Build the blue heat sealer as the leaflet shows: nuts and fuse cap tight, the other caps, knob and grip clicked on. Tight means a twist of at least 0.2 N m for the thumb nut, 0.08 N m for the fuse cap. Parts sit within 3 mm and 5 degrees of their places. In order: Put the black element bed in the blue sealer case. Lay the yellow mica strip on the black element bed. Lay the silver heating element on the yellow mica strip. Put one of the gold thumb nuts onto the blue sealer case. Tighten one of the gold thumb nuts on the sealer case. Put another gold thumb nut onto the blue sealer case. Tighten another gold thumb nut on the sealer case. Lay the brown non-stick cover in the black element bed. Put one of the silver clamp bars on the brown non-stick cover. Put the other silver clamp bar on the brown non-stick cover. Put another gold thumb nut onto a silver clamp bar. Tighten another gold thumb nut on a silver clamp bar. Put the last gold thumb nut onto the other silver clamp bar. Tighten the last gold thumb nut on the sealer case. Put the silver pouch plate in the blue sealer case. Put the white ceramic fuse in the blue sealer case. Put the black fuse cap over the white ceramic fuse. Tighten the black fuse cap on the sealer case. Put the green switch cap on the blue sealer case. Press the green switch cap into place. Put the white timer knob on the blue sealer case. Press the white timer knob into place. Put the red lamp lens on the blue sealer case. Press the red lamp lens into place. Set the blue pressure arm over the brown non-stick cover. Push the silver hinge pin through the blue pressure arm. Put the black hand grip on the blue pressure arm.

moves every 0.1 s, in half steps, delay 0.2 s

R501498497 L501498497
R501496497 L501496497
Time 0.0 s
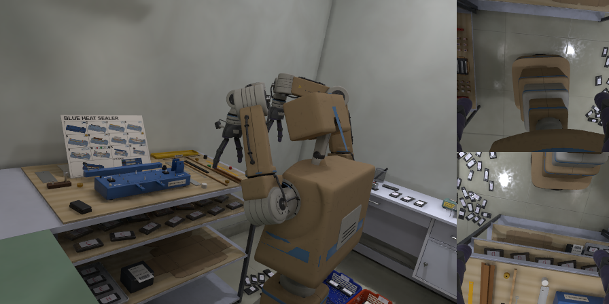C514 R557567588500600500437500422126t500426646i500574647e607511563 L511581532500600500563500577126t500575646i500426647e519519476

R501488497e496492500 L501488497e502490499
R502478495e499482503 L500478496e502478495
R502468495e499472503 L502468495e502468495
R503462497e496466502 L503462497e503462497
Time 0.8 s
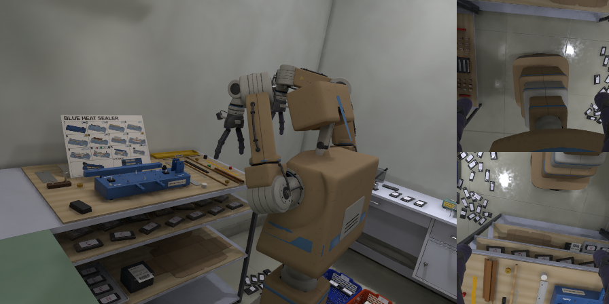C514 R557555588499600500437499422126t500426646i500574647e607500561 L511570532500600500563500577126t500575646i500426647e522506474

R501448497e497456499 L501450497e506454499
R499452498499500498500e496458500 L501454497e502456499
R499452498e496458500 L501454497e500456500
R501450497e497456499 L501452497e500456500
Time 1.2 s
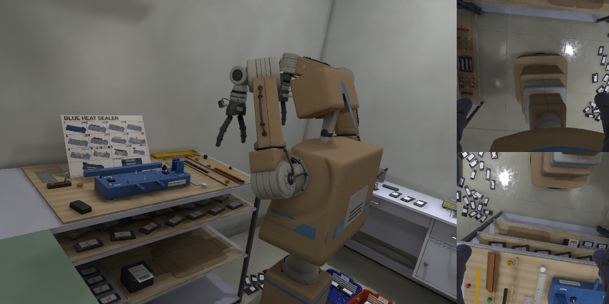C514 R557545588498600500437499422126t500426646i500574647e607490561 L511559532500600500563500577126t500575646i500426647e524496473

R503448497e499456498 L501450497e504456498
R503448497502500499500e499456498 L501450497e504456498
R503448497e499456498 L500452496e502456499
R501448497e499456498 L500452496e500456500
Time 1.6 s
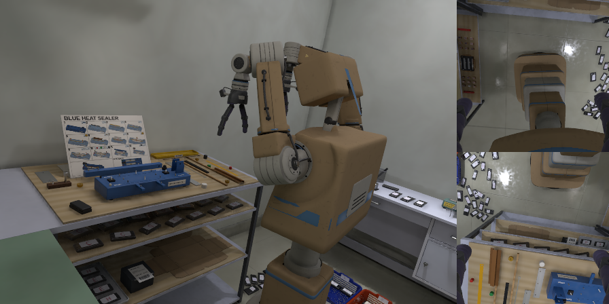C514 R558534588498600501437499422126t500426646i500574647e608480561 L511549532500600500563500577126t500575646i500426647e524486473

R501448497e498456501 L501452497e500454500
R503450497e498456501 L501454497e500456500
R503448497e500456500 L501452497e502456499
R503450497e497456499 L501454497e500456500
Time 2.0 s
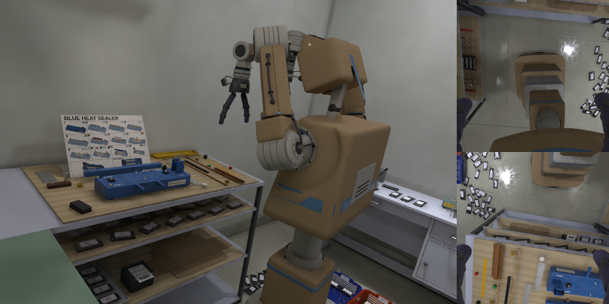C514 R558524587498600501437500422126t500426646i500574647e608470560 L511539532500600500563500577126t500575646i500426647e525476472

R502446495e499456498 L501450497e502454499
R500448496499500498500e497456499 L501452497e502456499
R501450497e497456499 L501454497e500456500
R501452497499500498500e498456501 L500454496e500456500
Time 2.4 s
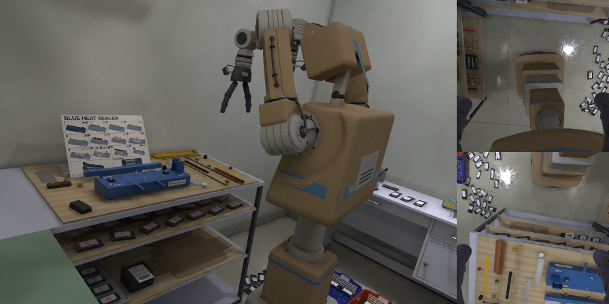C514 R558513587497600502437499422126t500426646i500574647e608460560 L511529532500600500563500577126t500575646i500426647e525465472

R501450497e498456501 L500452496e499454498
R501454497e495456502 L503458497e497454499
R503464497e500460509 L503466497e493458499
R503476497e501472508 L501476497e496472500
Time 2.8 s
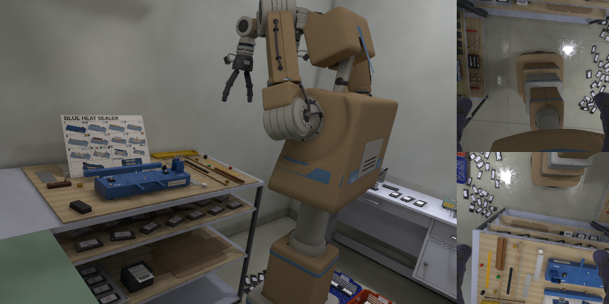C514 R558504587498600501437499422126t500426646i500574647e608450560 L511520532500600500563500577126t500575646i500426647e525455471

R501484497e498486501 L501484497e500486500
Re497498497
hold
hold
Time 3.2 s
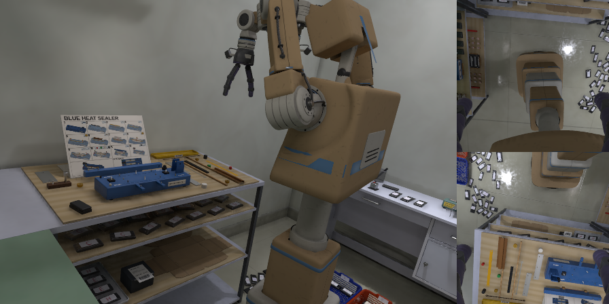C514 R558501587498600501437500422126t500426646i500574647e609446561 L511517532500600500563500577126t500575646i500426647e524451471

hold
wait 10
R503532497t500509500i500491500
R503566497t500512500i500488500e535520594
R503594501t500511500i500489500e535534607
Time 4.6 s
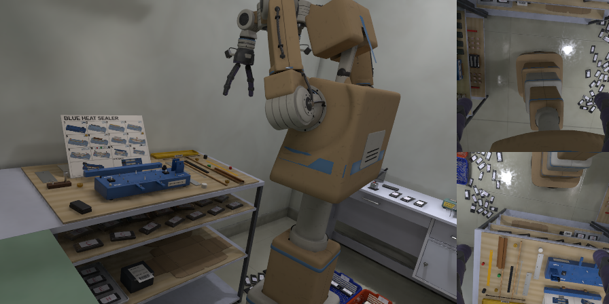C514 R558501587498600501437500422126t500426646i500573647e611446566 L511517532500600500563500577126t500575646i500426647e525451471

R502614499t500508499i500490499
R500624496501500502500t500506500i500489500
R500622496t500506500i500489500
R500624496t500506500i500488500e485554566
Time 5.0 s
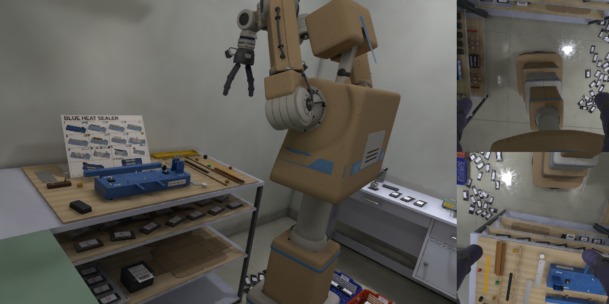C514 R558523588499600501437500422102t500440646i500558647e615455587 L511517533500600500563500577126t500575646i500426647e525451471

R502626495t500507500i500489497e478554554
R502628495t500507500i500489493e467558550
R503624497t500508500i500488487e462560543
R504624498t500508498i500488486e458564538
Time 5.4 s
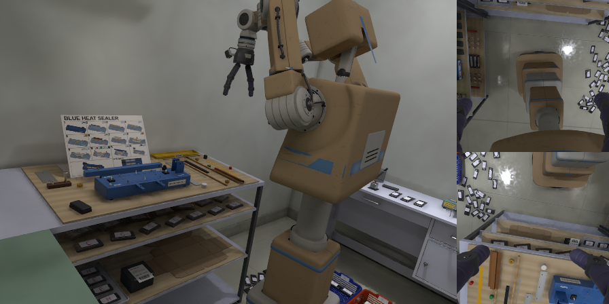C514 R558551587498600502437500422080t500448646i500544645e610467600 L511517532500600500563500577126t500575646i500426647e525451470

R504626500t500508495i500489491e457572537
R515624504501504502500t500508492i500490496e467582539
R530622513502510504500t500510489i500492499e490598546
R551610526501516506500t500511488i500495499e532606556
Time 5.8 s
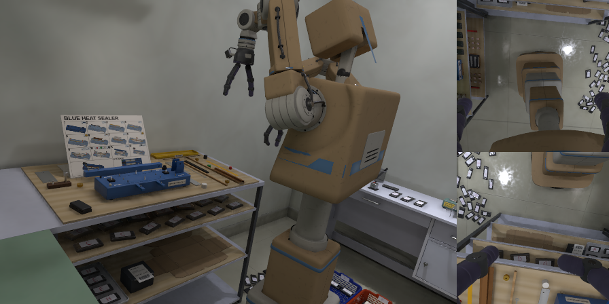C514 R558578588498600501437500422055t500458643i500529631e602482607 L511517533500600500563500577126t500575646i500426647e525451470

R574596539501522506500t500509492e568606555
R594568550501528506500t500507496e611592547
R606544556501534508500t500505499e643576531
R612522560501536508500t500505500e662556509
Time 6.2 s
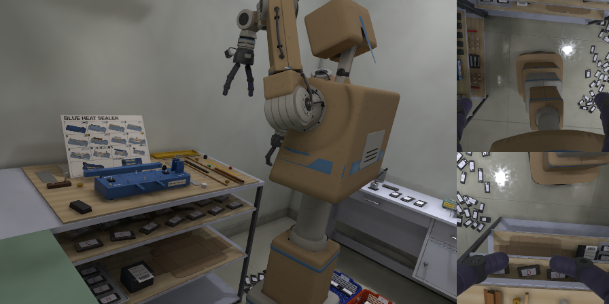C514 R570600594495600501427497432036t500471630i500523631e615503618 L511517533500600500563500577126t500575646i500426647e525451470

R615508561501538508500
R612498560500538509500
R612498560500536509500
R615498561500538509500
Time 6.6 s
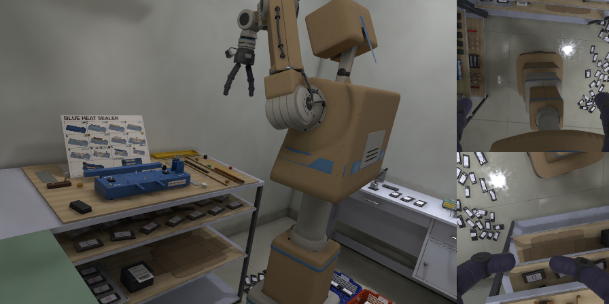C514 R593605608489599503412492453031t500476630i500523630e652513616 L511516533500600500563500577126t500575646i500426647e524451470

R615498561497538508500
R612498560497538508500
R615498561497538508500
R615500561497538508500
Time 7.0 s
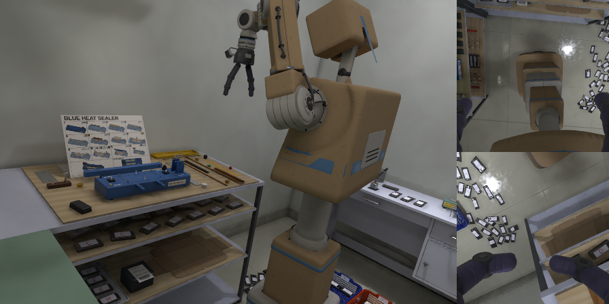C514 R617605622483598505404484479030t500476630i500523630e678521599 L511516532500600500563500577126t500575646i500426647e524451470

R610506560495536509500
R606518560495536509500e515512476
R602534557497534508500
R587562547497530508500
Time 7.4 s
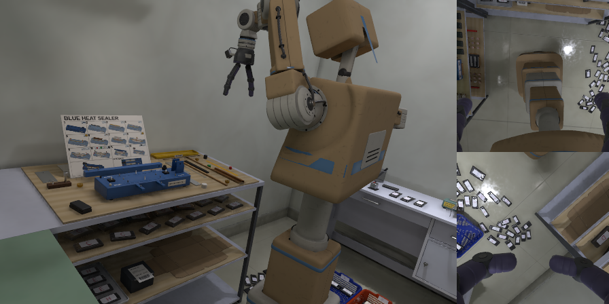C514 R641606635477597506403477507030t500476630i500523630e687524589 L511517532500600500563500577126t500575646i500426647e524451470

R566582536498522505500
R539580524499514503500
R518560512502506499500
R506532504
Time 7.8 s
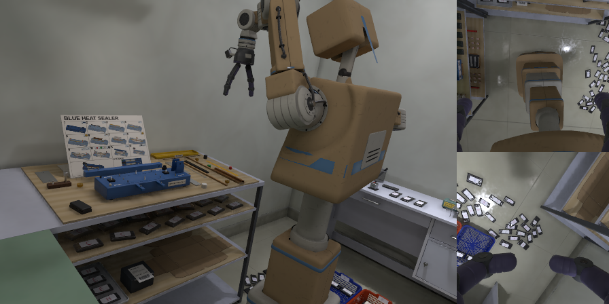C514 R658621645473596507408472526030t500476630i500523630e683525594 L511517533500600500563500577126t500575646i500426647e524451470

hold
hold
hold
hold
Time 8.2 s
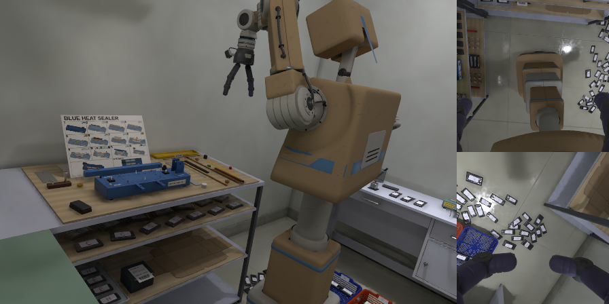C514 R659628646473596508408472527030t500476630i500523630e681526595 L511517532500600500563500577126t500575646i500426647e524451470

hold
R498494496
R498490495
hold
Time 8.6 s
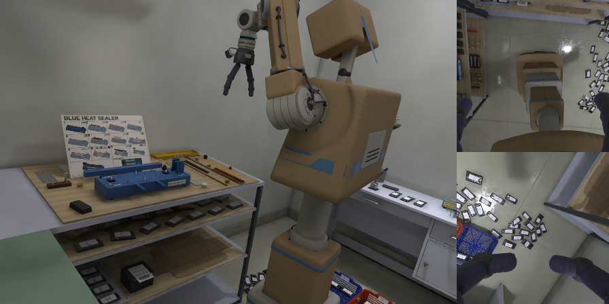C514 R659628646473596508408472527030t500476630i500523630e681526595 L511517533500600500563500577126t500575646i500426647e524451470

hold
R500496496
hold
B500500501
B501497506
B503493514
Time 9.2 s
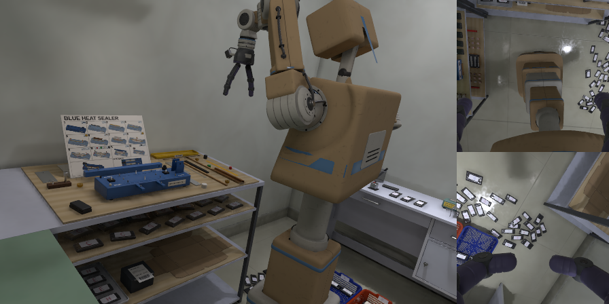C514 R659627646473596508408472527030t500476630i500523630e681526595 L511517533500600500563500577126t500575646i500426647e524451470

B505489524
B507485534
B509481542
B511477550
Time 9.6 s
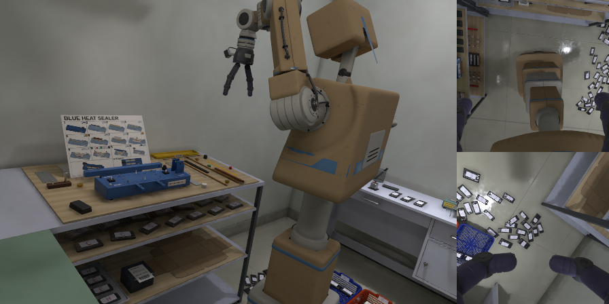C514 R651627653473596507407472522030t500476630i500523630e675526606 L510517532500600500559500581126t500575646i500426647e527451471

B513474557
B514471564
B516468571
B517466574
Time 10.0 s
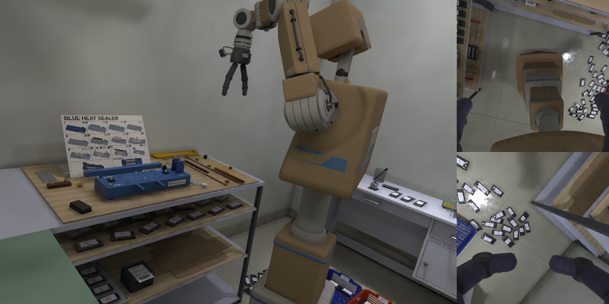C514 R627627672472596502404472507030t500476630i500523630e657526631 L507517531500600500546500589126t500575646i500426647e533451473

B518464580
B518464580
B519463581
B519463582
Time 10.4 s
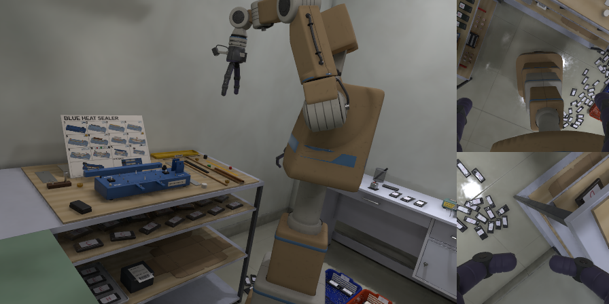C514 R588627693472596496405472486030t500476630i500523630e626526660 L502517528500600500525500597126t500575646i500426647e541451478

B519463583
B519464581
B518465577
B516467573
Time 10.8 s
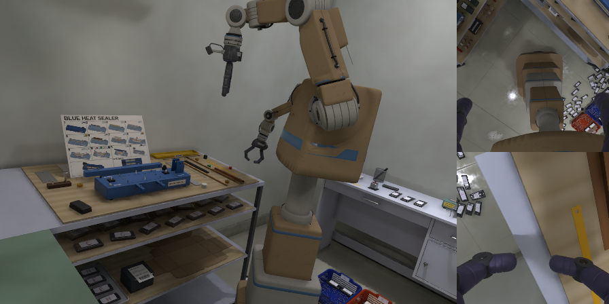C514 R542627705474596489411472463030t500476630i500523630e586526682 L499517524500600500500500600126t500575646i500426647e548451484

B515469569
B514472561
B513474557
B511478548
